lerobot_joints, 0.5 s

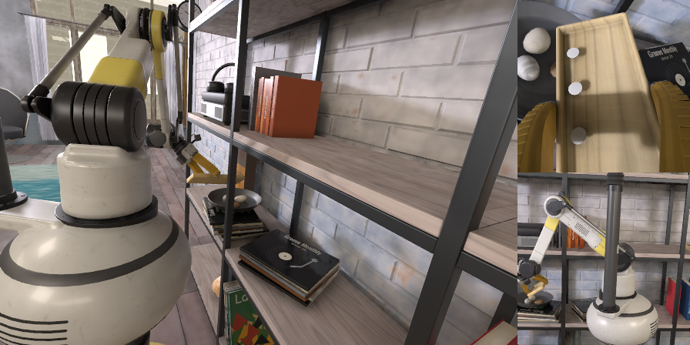R joints -13 56 155 -48 98 52, 579 -68 234, 3 -75 -66, -68 -50 53, 96. Torso joints 13. Camera -421 -318 572, 96 6 -28, 9 -99 10
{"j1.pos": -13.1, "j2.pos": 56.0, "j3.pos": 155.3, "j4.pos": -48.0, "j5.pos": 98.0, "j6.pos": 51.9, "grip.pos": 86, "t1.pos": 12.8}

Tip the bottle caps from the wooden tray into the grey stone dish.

{"j1.pos": -10.1, "j2.pos": 61.7, "j3.pos": 156.3, "j4.pos": -53.7, "j5.pos": 95.9, "j6.pos": 27.7, "grip.pos": 78, "t1.pos": 12.9}
